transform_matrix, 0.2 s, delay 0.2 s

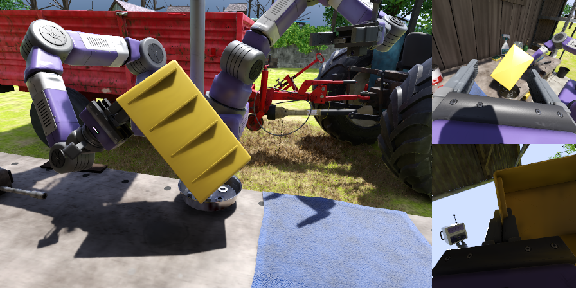R 453 27 248, -6 75 66, 7 67 -74, 7. L 240 403 370, 72 -69 -7, -70 -71 -9, 94. Camera 910 291 355, -91 -20 -37, -23 97 3
right matrix: 0.996 0.073 -0.059 0.453 -0.004 0.667 0.745 0.027 0.094 -0.742 0.664 0.248; gripper: 0.007
left matrix: -0.014 -0.695 0.718 0.240 -0.115 -0.713 -0.692 0.403 0.993 -0.092 -0.070 0.370; gripper: 0.094

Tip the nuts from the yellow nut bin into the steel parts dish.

right matrix: 0.995 0.081 -0.066 0.452 -0.005 0.671 0.742 0.029 0.104 -0.737 0.668 0.262; gripper: 0.000
